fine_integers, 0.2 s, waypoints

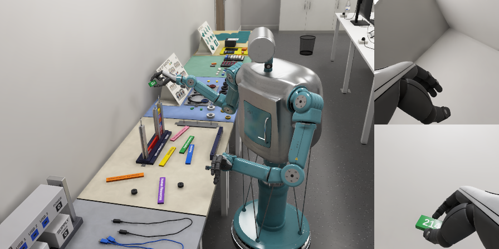R 384 -653 300, 83 -34 -44, 25 -47 84, 12, tips 16 28 124, 16 66 125, 7 45 62. L 542 236 221, 70 70 -17, -13 -12 -98, 32, tips 14 -23 125, 21 -70 125, 4 -70 125. Base. Camera 1105 1110 1005, -41 -78 -47, -87 49 -6
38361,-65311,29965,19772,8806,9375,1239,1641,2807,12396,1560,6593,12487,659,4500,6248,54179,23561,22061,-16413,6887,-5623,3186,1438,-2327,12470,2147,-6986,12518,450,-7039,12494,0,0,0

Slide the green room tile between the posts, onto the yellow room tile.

38289,-62251,31879,17996,9081,9925,0,1741,3507,12196,1660,5893,12287,659,4503,6240,54187,23560,22045,-16413,6889,-5624,3202,1450,-2316,12472,2144,-6992,12516,453,-7045,12490,2,-13,4
